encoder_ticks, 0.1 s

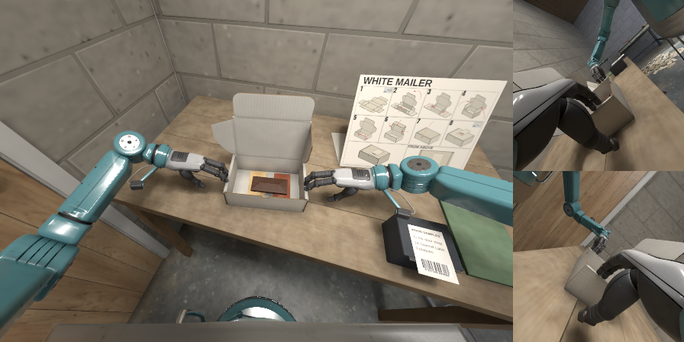R joints 63 67 -81 102 150 -38 -95, 437 -185 66, 11 49 -86, 16 85 50, 76, tips 15 3 124, 21 92 125, 4 94 124. L joints 39 34 -27 87 103 -77 -71, 473 130 73, 0 -48 -88, 3 88 -48, 70, tips 15 -3 125, 21 -90 126, 4 -86 125. Torso joints 271. Base. Head 0 52. Camera 156 0 520, 62 0 -78, 0 -100 0
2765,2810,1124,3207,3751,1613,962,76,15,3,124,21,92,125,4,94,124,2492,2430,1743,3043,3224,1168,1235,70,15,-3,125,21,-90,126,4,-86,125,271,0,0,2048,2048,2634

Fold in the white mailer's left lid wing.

2779,2800,1102,3201,3719,1623,993,60,15,3,124,20,88,125,3,85,126,2547,2451,1730,3113,3195,1149,1324,63,15,-9,125,21,-84,126,4,-87,125,271,0,0,2048,2049,2634
